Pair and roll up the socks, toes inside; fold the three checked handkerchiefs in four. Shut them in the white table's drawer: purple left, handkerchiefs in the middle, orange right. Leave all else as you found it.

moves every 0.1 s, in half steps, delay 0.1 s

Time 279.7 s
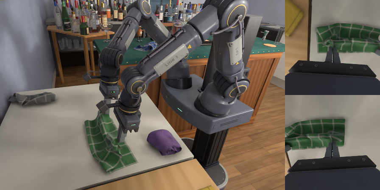C530 R465614409487598485457508590002e499523484 L484614370480598500460492591002e557511388

R463474485495500509500 L461474483495500509500
R461478485495500509500 L461476485495500509500
R460480482494500511500 L459480484494500511500
R458482482494500511500 L458482482496500511500
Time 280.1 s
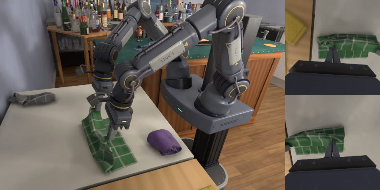C530 R458610406482597482456509590002e498523484 L477610367475597498460492591002e556512388

R458484482496500511500e489518490 L458484482496500511500
R458486482496500511500e487520489 L458486482494500511500
R458490482494500511500e492518487 L457488483494500511500
R457492483494500511500 L458492482494500511500
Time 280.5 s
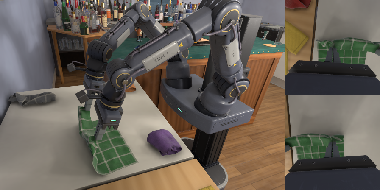C530 R448606402474594479456508589002e497526482 L468607362467594495461492592002e553514387

R463498485494500511500 L463498483494500511500
R467504487495500509500 L467504487497500509500
R470510488496500507500 L472510489497500508500
R474514489497500508500 L474514489496500507500
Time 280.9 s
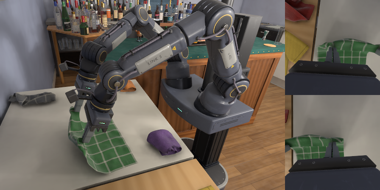C530 R439607398467591475455508589002e495531478 L458607358460591491461492592002e548518386

R483514494498500506500 L481512494496500505500
R491508497497500503500 L489510496499500504500
R496504499
hold
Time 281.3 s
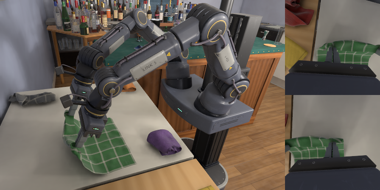C530 R435610396464590474455508589002e494533477 L454610357457590490462492592002e546521385

hold
R501498503
hold
R503498503 L503498503
R511498506501500498500 L511498506501500498500
R520500509503500497500 L523500508501500496500
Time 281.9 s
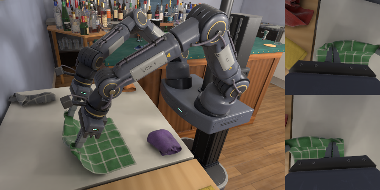C530 R435610396464590474455508589002e494533477 L454610357457590490462492592002e546520385

R532502513504500495500 L534502511500500494500
R539504515504500493500 L541504516501498492500
R542506518507500492500 L542506520501498490500
R544510519507502492500 L544508519504500489500
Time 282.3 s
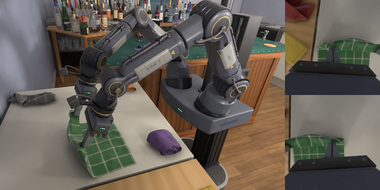C530 R441610398467591476455507589002e496530478 L461611359461591490461493592002e548518387

R542514518506502489500 L542512518504500489500
R542514518506500489500 L542516518504500489500
R540516520508500490500 L540518520504500487500
R540518518508500488500 L540518520504500487500
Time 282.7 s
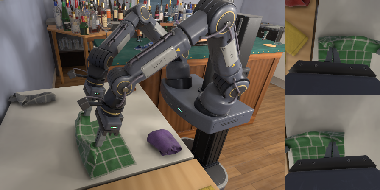C530 R451614403474595482456506590002e497527479 L471614363470595493460494591002e551515388

R536518518506500489500 L536516518504500489500e496496511
R536518518505500491500 L537516517502498488500e496496511
R535516516507502492500 L535516516501498490500e497498508
R533516515507502492500 L533516515501500492500
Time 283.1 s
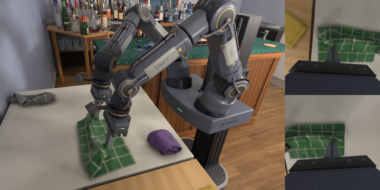C530 R458618406481597486457505590002e497527480 L478618366477597495459495591002e551514390

R531516515506500494500 L531516515501500492500
R528516516506500494500 L529516514501500490500
R523512512504500493500 L523512512501500492500
R516508508504500495500 L516508508500500494500
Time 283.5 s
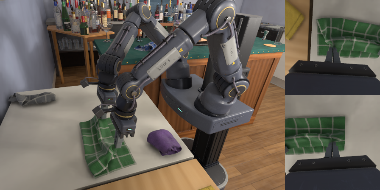C530 R465622409487599492458502591002e498527479 L485622369485599496459497591002e551513391

R509504505 L509502505
hold
hold
hold
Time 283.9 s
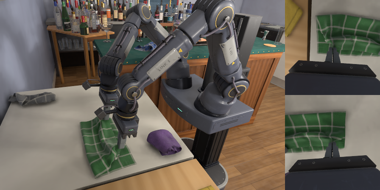C530 R467623410488599493458502591002e498527479 L486623370487599496459498591002e551513391

R503498503502500494500 L503500503502500494500
R505500504506500489500 L507500504506500489500
R507502504508500482500 L511500506508500482500
R509502503512500477500 L513502506510500476500
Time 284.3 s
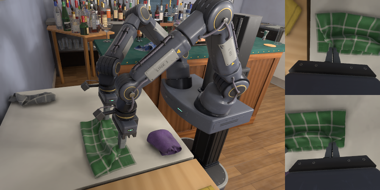C530 R467623410494600496458501591002e497528478 L487623370492600499458498591002e550514391

R511502506513500475500 L513504506511500474500
R511504506512500477500 L515504507511500474500
R513504506512500477500 L516504510508500475500
R515506507512500477500 L516506510508500475500
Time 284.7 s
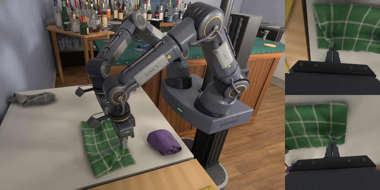C530 R469624411512599505458501591002e493536475 L490624371511599506458499591002e544519389

R515508507511500480500 L516508508509500480500
R515512507507500485500 L516510508507500485500
R515514507505500491500 L516514508503500491500
R510516508 L513516506
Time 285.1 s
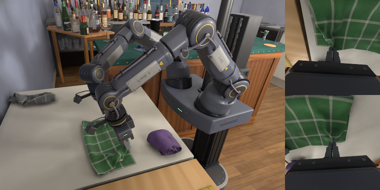C530 R472627412525596512458500591002e491544471 L493627373525596512458500591002e539525389

R505516504499500504500e494506506 L506516502499500504500
R501516503494500511500 L502514501497500509500
R501510503494500511500 L501510503494500511500
R502506501496500507500 L501504503495500509500
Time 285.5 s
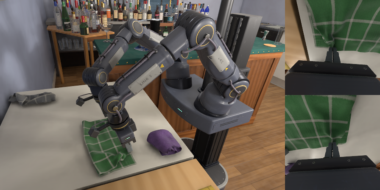C530 R473630412521597510458500591002e490542473 L494630373521597510458500591002e540524389

hold
R499500502499500502500
R499498502
hold
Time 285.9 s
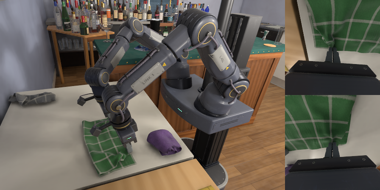C530 R473631412519598509458500591002e491542473 L494630373519598509458500591002e540523389

hold
R502500501
hold
R501500503
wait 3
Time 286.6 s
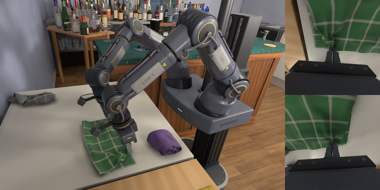C530 R473631412519598509458500591002e491542473 L494630373519598509458500591002e540523389

R501498504500500500510
R500498506500500500511
R497500508
R497500508500500500517
R499498508
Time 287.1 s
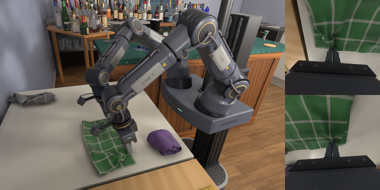C530 R472631413519598509458500591013e490542474 L494630373519598509458500591002e540523389

R499498508500500500512
R499498508
R497498508499500502506
R497498508
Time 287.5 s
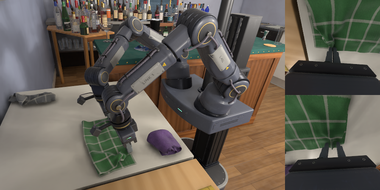C530 R472631415519598509458500591031e490541475 L494630373519598509458500591002e540523389

R497498508500500500507
R499500508
R500500506
R501498504
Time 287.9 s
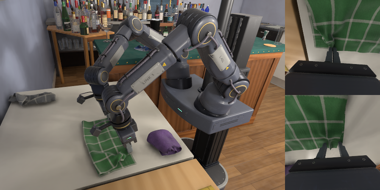C530 R471631416519598509458500591038e490541476 L494630373519598509458500591002e540523389

hold
hold
R502492501
R502482501
R501472503
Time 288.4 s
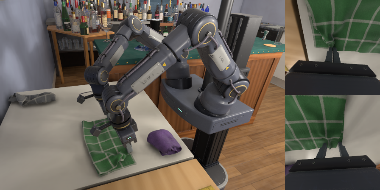C530 R471630416519598509458500591038e490540476 L494630373519598509458500591002e540523389

R501468503
R496464507496492501500
R491462514491484501500
R475460530487478502500
